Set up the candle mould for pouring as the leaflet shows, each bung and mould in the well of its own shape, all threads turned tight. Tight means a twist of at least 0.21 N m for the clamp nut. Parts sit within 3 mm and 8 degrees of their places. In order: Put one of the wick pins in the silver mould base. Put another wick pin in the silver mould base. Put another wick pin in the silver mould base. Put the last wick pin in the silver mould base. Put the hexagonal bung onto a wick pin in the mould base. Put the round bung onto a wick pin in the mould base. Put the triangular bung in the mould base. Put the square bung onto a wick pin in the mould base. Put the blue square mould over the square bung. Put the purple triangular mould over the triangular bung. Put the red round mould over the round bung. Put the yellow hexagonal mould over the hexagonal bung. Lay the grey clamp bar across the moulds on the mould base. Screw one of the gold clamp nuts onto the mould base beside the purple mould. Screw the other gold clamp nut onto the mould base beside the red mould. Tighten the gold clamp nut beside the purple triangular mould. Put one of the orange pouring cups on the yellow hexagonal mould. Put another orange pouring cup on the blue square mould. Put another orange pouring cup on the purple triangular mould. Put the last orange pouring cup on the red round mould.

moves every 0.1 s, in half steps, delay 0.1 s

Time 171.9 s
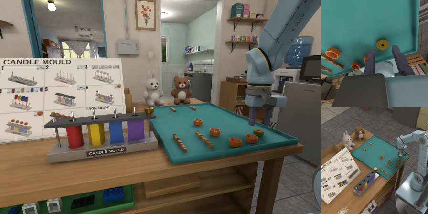C515 R574545373500600500600500498037e570440312

R500500500500500500500
hold
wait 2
R500510500
R502520499
R504530499
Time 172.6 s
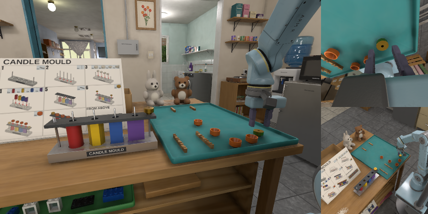C515 R574547373500600500600500498037e570440312

R504532499
R504526499
R503516500
R503510500
hold
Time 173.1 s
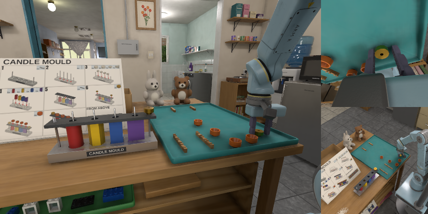C515 R575553373500600500600500498037e570441318

hold
R500498500500500500486
hold
hold
hold
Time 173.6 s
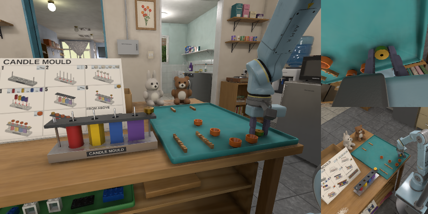C515 R575553373500600500600500498029e570442318

hold
hold
R492486499500494500490
R479468495500484500500
R449454490500460500500
R417446488500436500500
